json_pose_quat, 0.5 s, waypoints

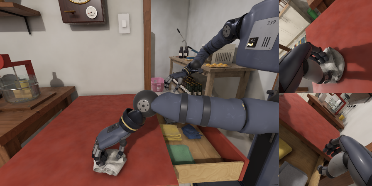R 404 -251 883, 34 4 -94, 93 13 34, 39, tips 15 20 124, 21 74 125, 4 74 125, -13 75 122, -27 77 109. L 717 226 826, 5 0 -100, -100 0 -5, 28, tips 15 -26 124, 21 -69 125, 4 -69 125, -12 -69 122, -27 -71 109. Base. Camera 625 548 1161, -1 -94 -35, -100 2 -3
{"right": {"position": [0.404, -0.251, 0.883], "rotation": [0.117, 0.645, 0.744, 0.130], "gripper": 0.039, "thumb": [0.015, 0.020, 0.124], "index": [0.021, 0.074, 0.125], "middle": [0.004, 0.074, 0.125], "ring": [-0.013, 0.075, 0.122], "little": [-0.027, 0.077, 0.109]}, "left": {"position": [0.717, 0.226, 0.826], "rotation": [0.019, -0.707, 0.707, -0.016], "gripper": 0.028, "thumb": [0.015, -0.026, 0.124], "index": [0.021, -0.069, 0.125], "middle": [0.004, -0.069, 0.125], "ring": [-0.012, -0.069, 0.122], "little": [-0.027, -0.071, 0.109]}, "base": [0.000, 0.000, 0.000]}

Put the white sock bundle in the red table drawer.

{"right": {"gripper": 0.040, "thumb": [0.015, 0.019, 0.124], "ring": [-0.013, 0.074, 0.122]}, "left": {"position": [0.675, 0.204, 0.824], "rotation": [0.015, -0.708, 0.706, -0.016], "gripper": 0.019, "thumb": [0.015, -0.034, 0.123], "index": [0.021, -0.064, 0.124], "middle": [0.004, -0.067, 0.125], "ring": [-0.012, -0.064, 0.122], "little": [-0.027, -0.066, 0.109]}}
